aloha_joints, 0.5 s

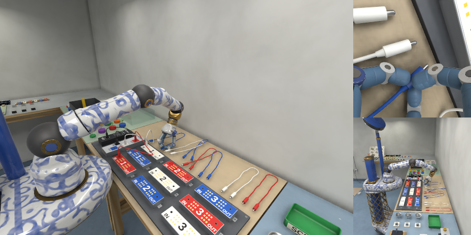R joints 5 70 29 57 -24 87 -105, 550 75 3, -46 -4 -88, -53 82 23, 7, tips 0 -11 131, 8 4 126, -11 9 131. Torso joints 569. Base. Camera 42 -607 538, 62 69 -37, 75 -66 1
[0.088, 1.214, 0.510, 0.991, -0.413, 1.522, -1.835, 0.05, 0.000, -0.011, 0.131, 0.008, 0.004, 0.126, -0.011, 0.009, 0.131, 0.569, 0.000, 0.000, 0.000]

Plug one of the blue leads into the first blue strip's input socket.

[0.088, 1.215, 0.512, 0.985, -0.409, 1.536, -1.843, 0.00, 0.000, -0.008, 0.129, 0.008, 0.004, 0.128, -0.005, 0.003, 0.127, 0.569, 0.000, 0.000, 0.000]
